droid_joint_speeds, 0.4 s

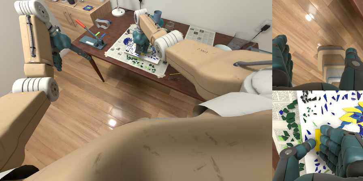R joints 62 14 30 13 -88 48, 717 -264 46, 4 -4 -100, 70 -71 6, 9, tips 0 -18 180, 43 17 184, 14 17 184, -14 17 184, -43 17 184. L joints 54 16 66 18 -117 100, 654 242 153, 0 0 -100, 0 -100 0, 156, tips 0 97 180, 43 -93 183, 14 -93 183, -14 -93 183, -43 -93 183. Torso joints 485. Camera 91 -19 612, 42 -14 -90, -31 -95 0

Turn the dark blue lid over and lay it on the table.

[-0.03, 0.01, 0.11, 0.02, -0.07, 0.01, 0.88, 0.000, -0.014, 0.001, 0.000, 0.008, -0.001, 0.000, 0.008, -0.001, 0.000, 0.008, -0.001, 0.000, 0.008, -0.001, 0.00, 0.00, 0.00, 0.00, 0.00, 0.00, 0.00, 0.000, 0.000, 0.000, 0.000, 0.000, 0.000, 0.000, 0.000, 0.000, 0.000, 0.000, 0.000, 0.000, 0.000, 0.000, 0.000]
